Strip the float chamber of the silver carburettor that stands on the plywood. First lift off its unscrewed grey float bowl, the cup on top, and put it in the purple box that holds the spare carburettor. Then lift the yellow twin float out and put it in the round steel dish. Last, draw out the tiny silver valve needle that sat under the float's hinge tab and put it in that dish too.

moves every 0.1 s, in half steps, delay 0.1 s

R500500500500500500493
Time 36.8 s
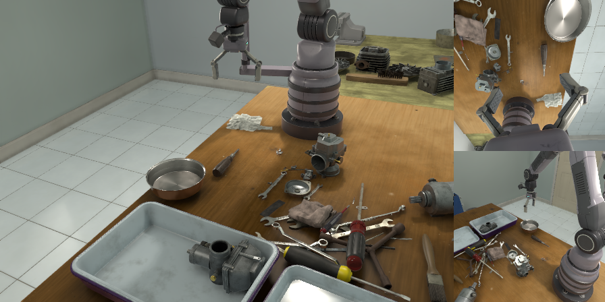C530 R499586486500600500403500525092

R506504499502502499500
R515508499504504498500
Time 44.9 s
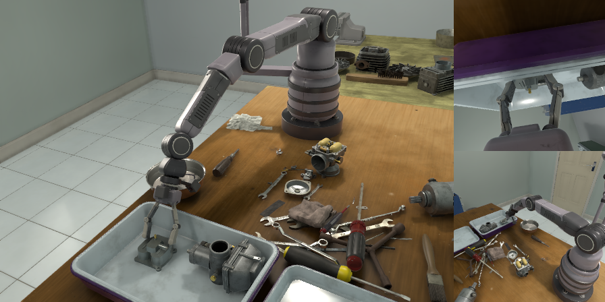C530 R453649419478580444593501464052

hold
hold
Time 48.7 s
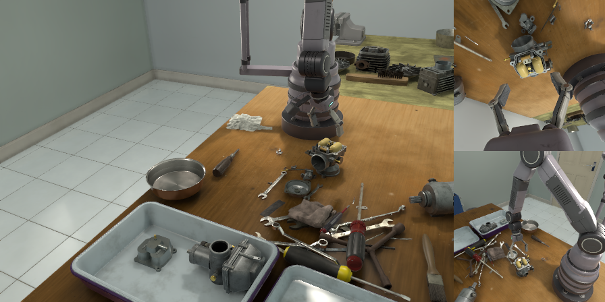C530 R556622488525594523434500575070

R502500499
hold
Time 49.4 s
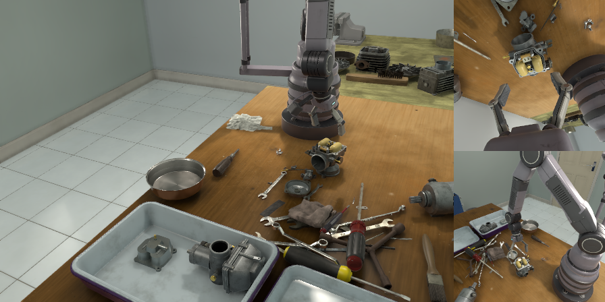C530 R557623488524594522432500574070

R514544515484496517500
R512544514487496515500
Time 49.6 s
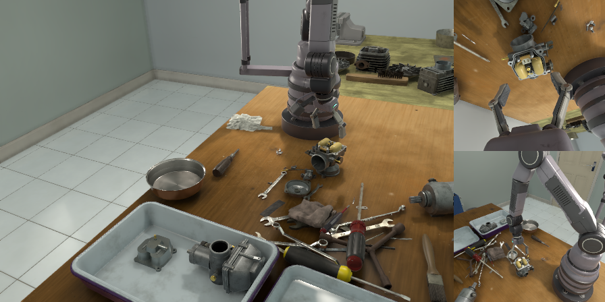C530 R558626489520596518432500573070

R507538510491498509500
R503530505
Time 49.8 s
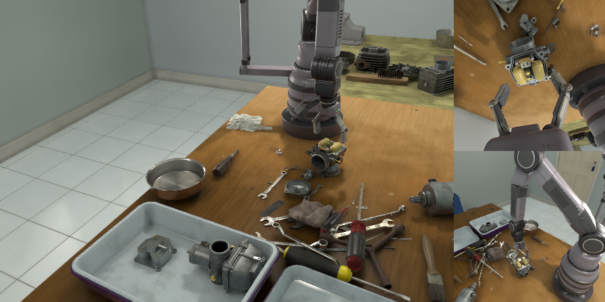C530 R560631491514598514431500572070

R501522502
R500514500
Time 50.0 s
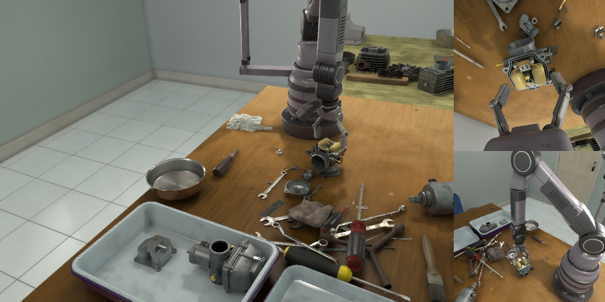C530 R560634492512599512431500572070

R499506498501500502500
hold
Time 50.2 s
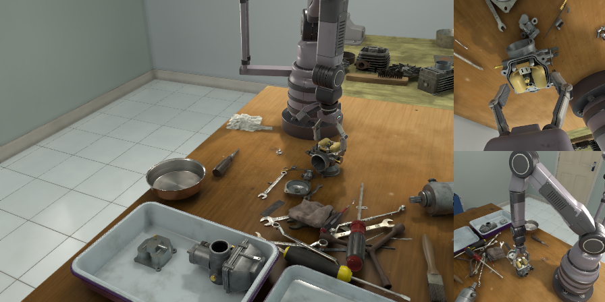C530 R560635492513598512431500572070

R500498500500500500485
hold
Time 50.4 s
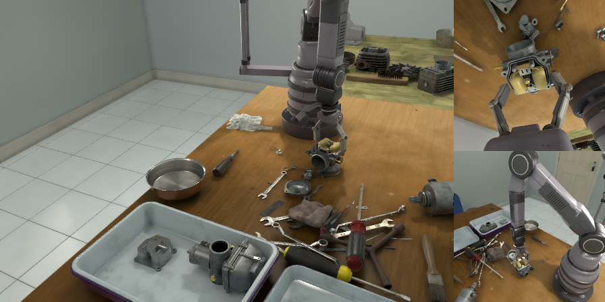C530 R560636491512599512431499572070

R500500500
hold
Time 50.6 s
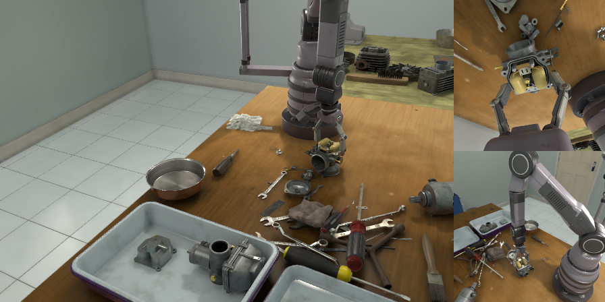C530 R560635492512599512431500572064

hold
R500500500500500500497
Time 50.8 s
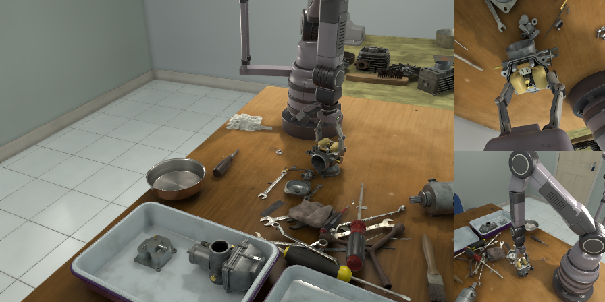C530 R560635492512599512431500572056

hold
hold
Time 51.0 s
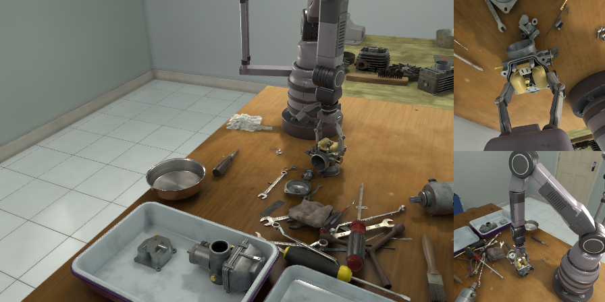C530 R560635492512599512431500572056

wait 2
R502488499
R502474499
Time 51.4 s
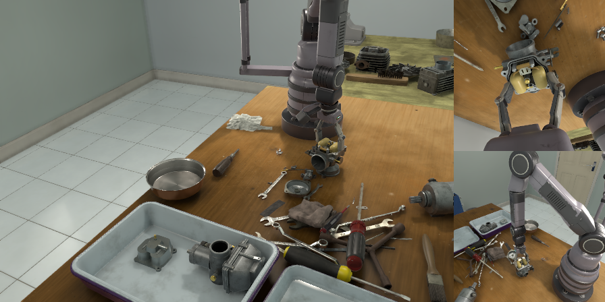C530 R560635492512599512431500572056

R499458498
R495452498
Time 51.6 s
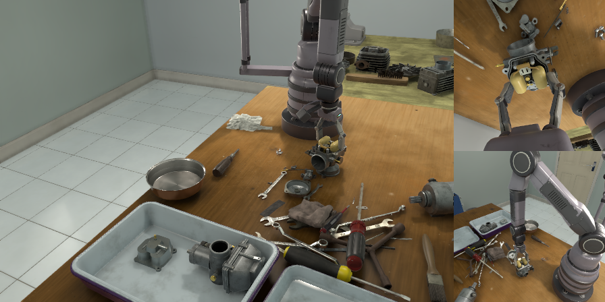C530 R560633491512599512431500572056

R479460499
R460476495
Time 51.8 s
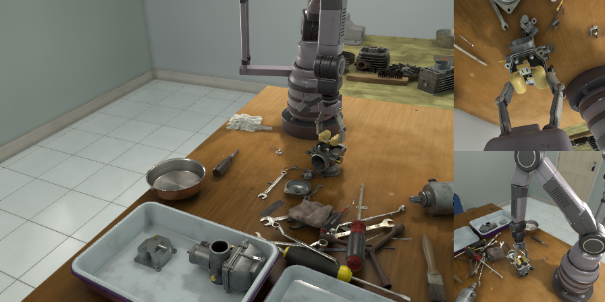C530 R560628491512599512431500572056

R432494489500502500500
R408504485
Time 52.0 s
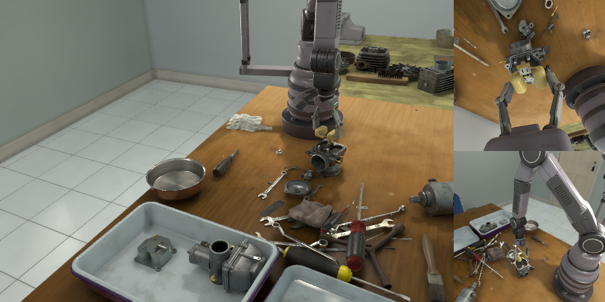C530 R556625491512599512431500572056

R387508484500504500500
R378510482
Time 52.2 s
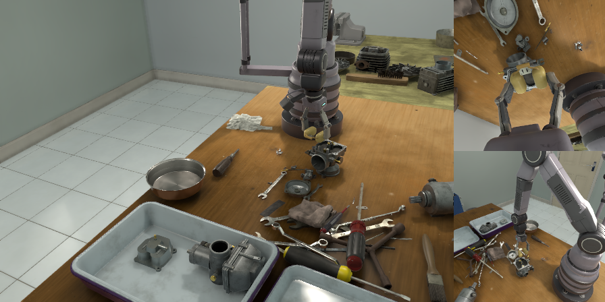C530 R547625489512599512431500573056

R372510480500504500500
R370510481
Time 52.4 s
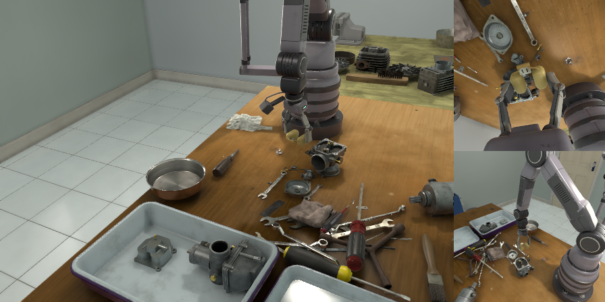C530 R534626488513598512432500574056

R370510481
R372510480501502502500
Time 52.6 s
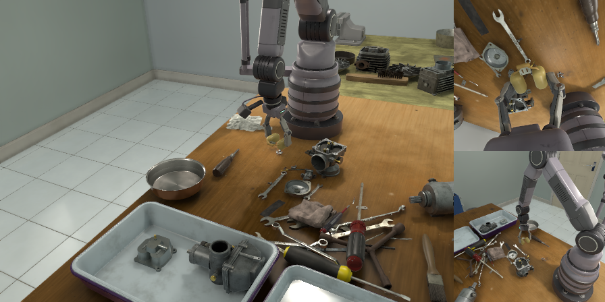C530 R521627486513598512433500574056

R372510480501504502500
R372510480500504500500
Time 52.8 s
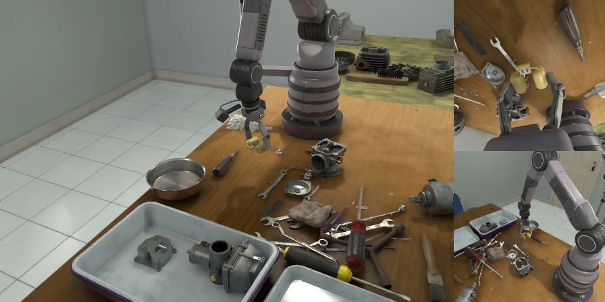C530 R507628484513598512434500575056

R373510482500504500500
R373510482
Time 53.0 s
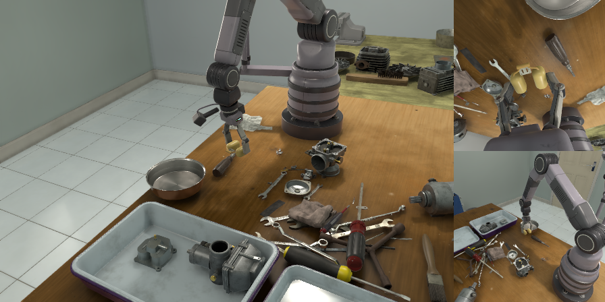C530 R494629482513598512435500576056

R372512480499504503500
R377516480
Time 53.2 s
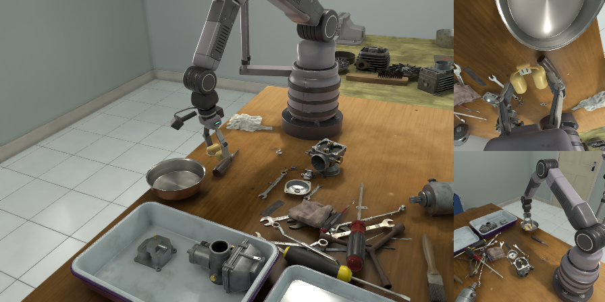C530 R481630480514598512436500577056

R395528481
R415542482500502500500
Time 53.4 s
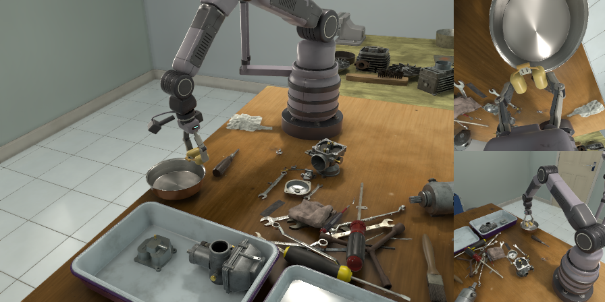C530 R468632478513598511437500577056

R440556483
R457562485
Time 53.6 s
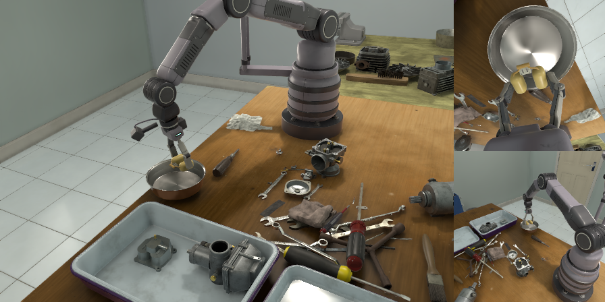C530 R459636476514598511437500578056

R476552487
R488536493
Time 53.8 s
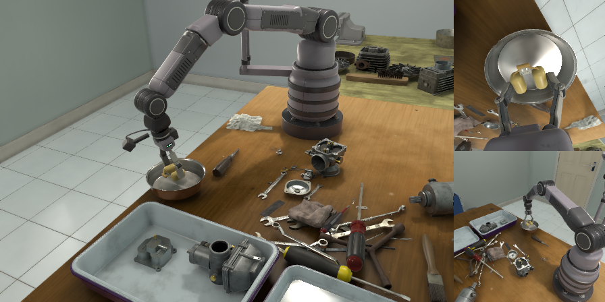C530 R454642474514598512437500578056

R496516495
R499506498
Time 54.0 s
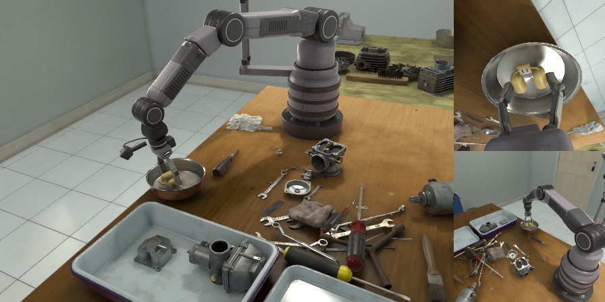C530 R452646474514598511437500578056

hold
R500500500
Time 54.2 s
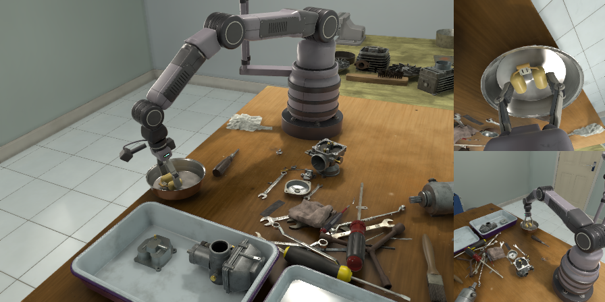C530 R452647473513598511437500578056

hold
R500502500
R499504498
R500508500
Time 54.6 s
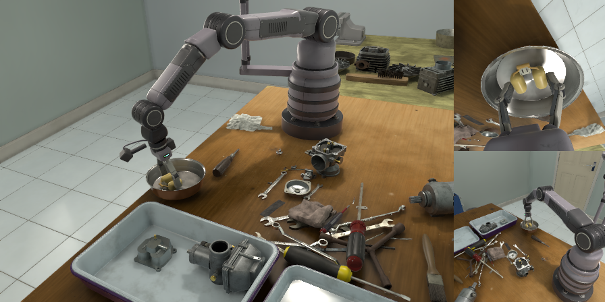C530 R452647473513598511437500578056

R500508500
R500508500
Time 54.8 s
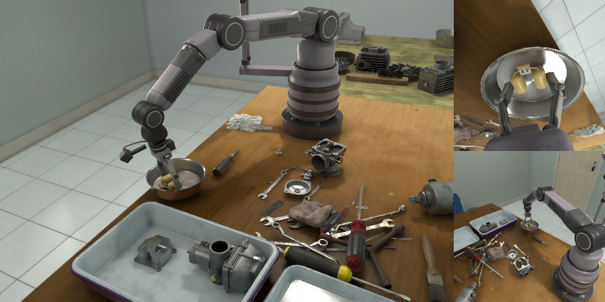C530 R452648473513598511437500578056

R500500500
hold
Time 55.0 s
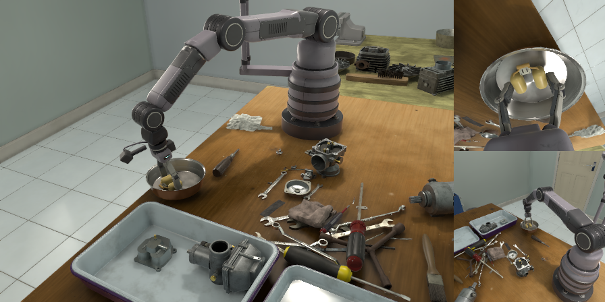C530 R452648473513598511437500578056

hold
hold
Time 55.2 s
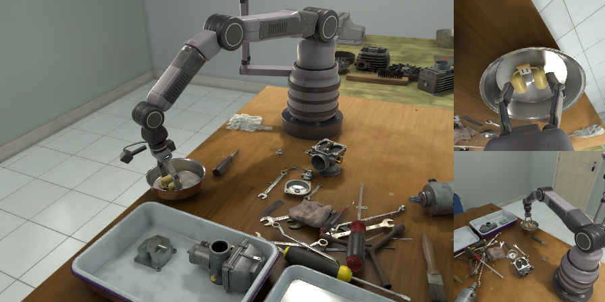C530 R452648473513598511437500578056

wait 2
R500500500500500500513
hold
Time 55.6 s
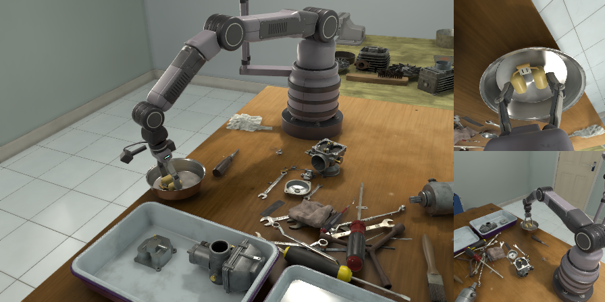C530 R452648473513598511437500578056

hold
hold
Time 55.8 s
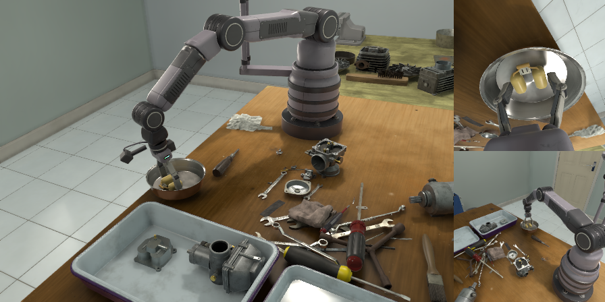C530 R452648473513598511437500578063

hold
hold
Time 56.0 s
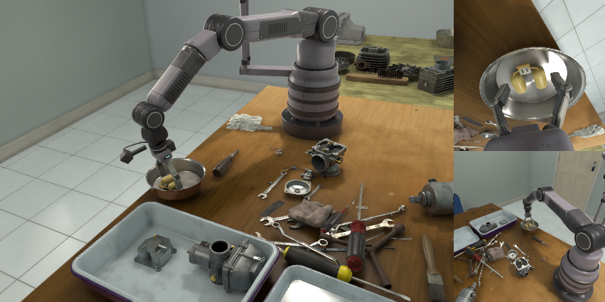C530 R452648473513598511437500578069

hold
R500490500
R500478500
R500456500
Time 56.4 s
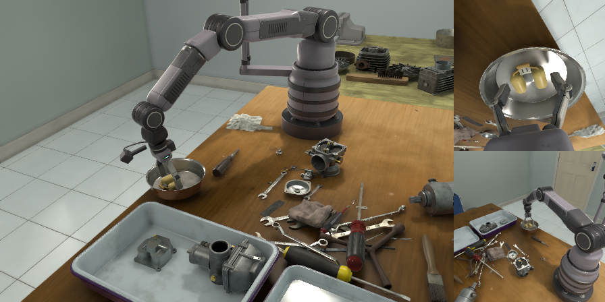C530 R452648473513598511437500578069

R502436499
R513426500501498502500
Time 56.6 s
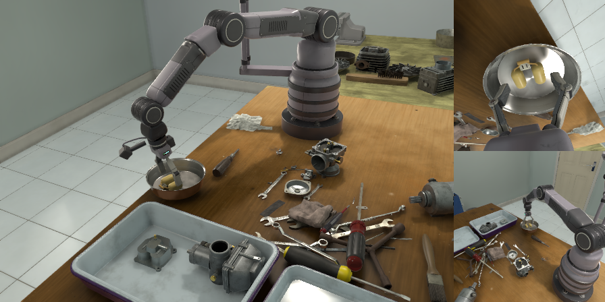C530 R452644473513598511437500578069

R530432503501494506460
R555450507503490510460
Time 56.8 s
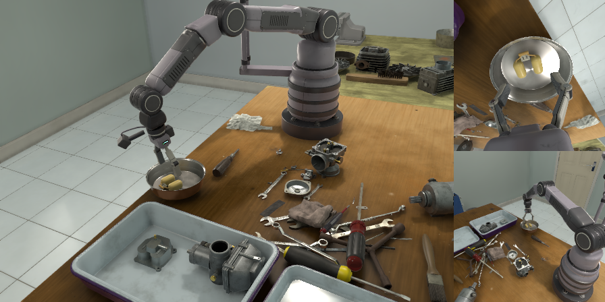C530 R453636473513599511437499578069

R579468510504486513460
R605482513506482517460
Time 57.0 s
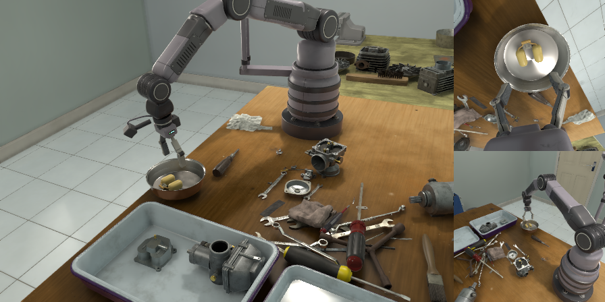C530 R458630474509599512435496576062

R619488515507480519460
R628490515508480521465
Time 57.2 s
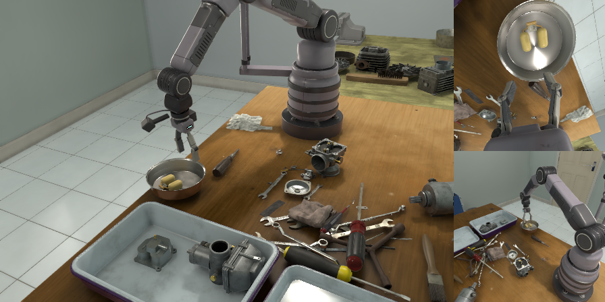C530 R469628475502599515430491571045

R629490517508480521500
R629490517508478521500
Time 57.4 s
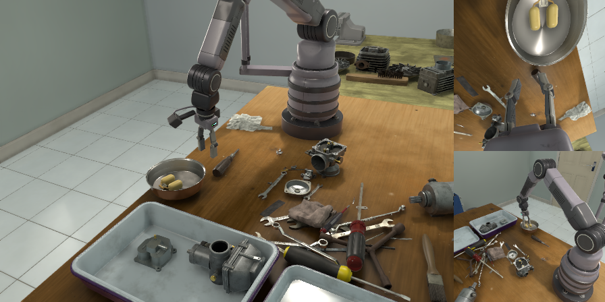C530 R482627477493598517426484566027

R629492517510478520500
R629492517510480520500
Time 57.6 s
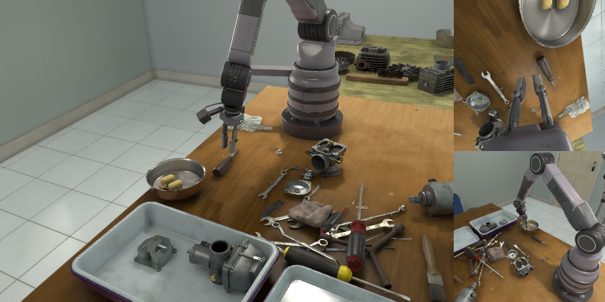C530 R495626478484597519423476559010

R629490517508480521500
R629490517506478522500
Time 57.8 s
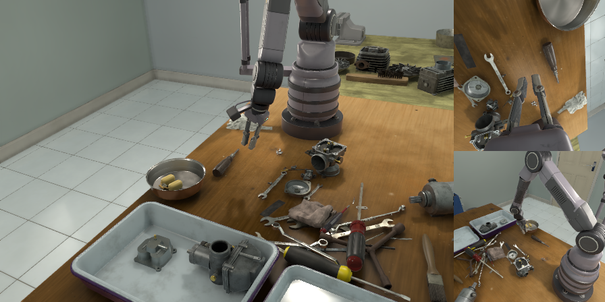C530 R508625480476595520421468552010

R626492516508478521500
R626492516508480521500
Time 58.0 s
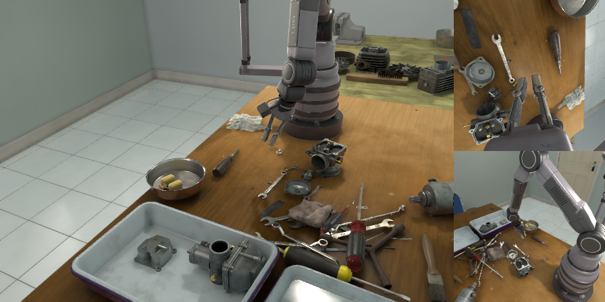C530 R522624482467592520419461545010

R626492516508482521500
R614492515507482519500
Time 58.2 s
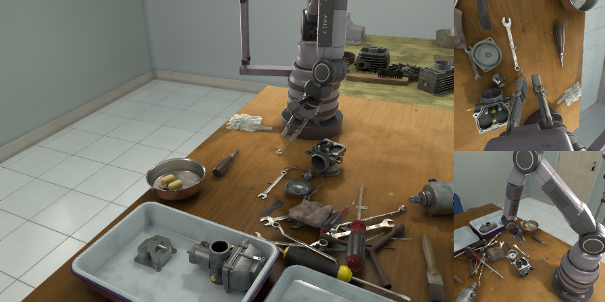C530 R535623483458589520420454537010

R598494514505484515500
R574506510504488512500
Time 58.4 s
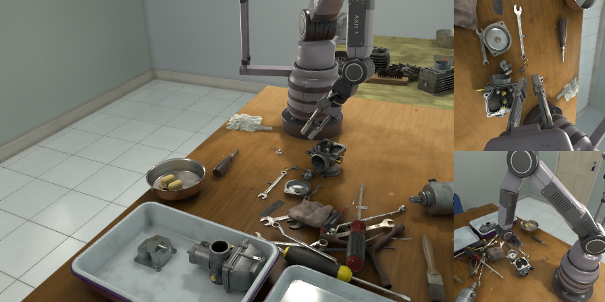C530 R547623485451585519421447531010

R550520507504492507500
R528528502502496504500
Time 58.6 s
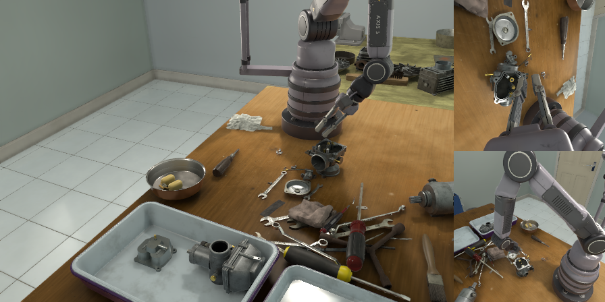C530 R556623486446582517422443526010

R512528501501498502500
R502518499
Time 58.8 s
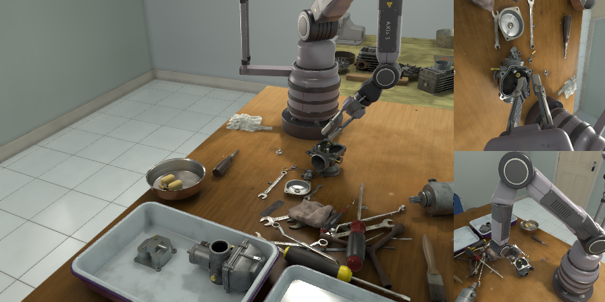C530 R559626487444581517423441524010

R500508500
hold
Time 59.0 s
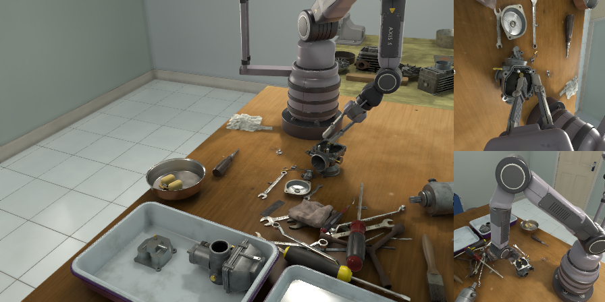C530 R559628487443581517423441524010

hold
hold
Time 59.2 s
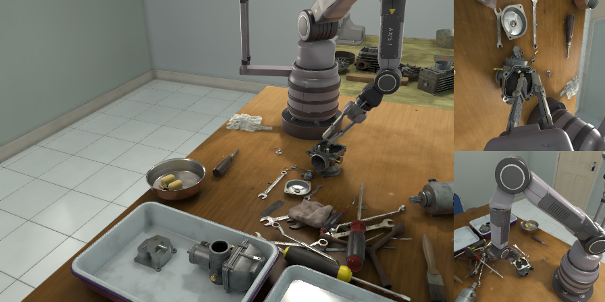C530 R559628487444581517423441524010

R497502499
R497506499
R497510499
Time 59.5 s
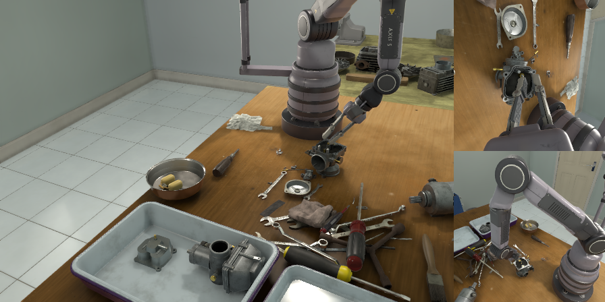C530 R559628487444581517423441524010

R500512500
R500512500
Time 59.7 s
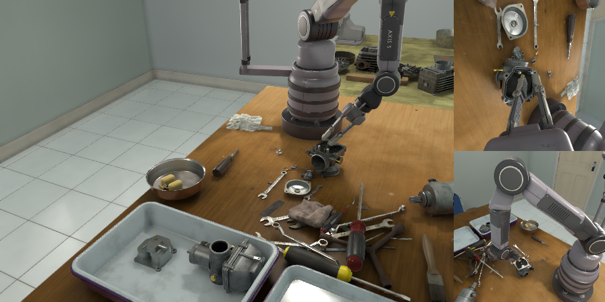C530 R559629486444581517423441524010

R500512500
R498512501
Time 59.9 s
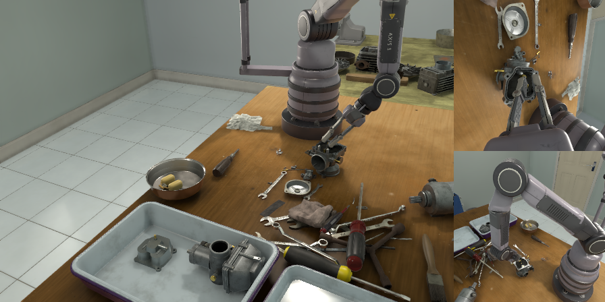C530 R559631486444581517423441524010

R498510501
R500510500
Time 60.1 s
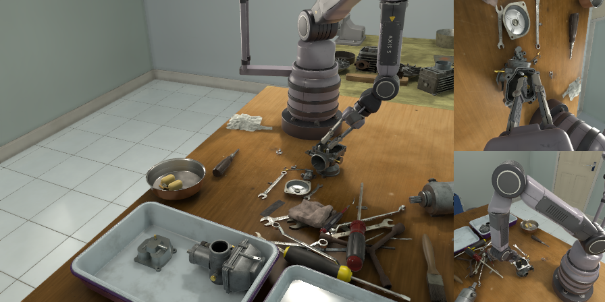C530 R559632487444581517423441524010

R500512500
R500512500
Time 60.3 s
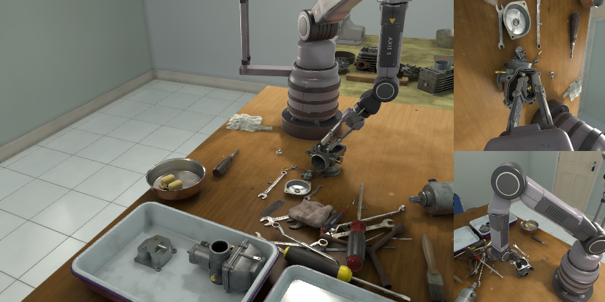C530 R559633486444581517423441524010

R500510500
R500506500
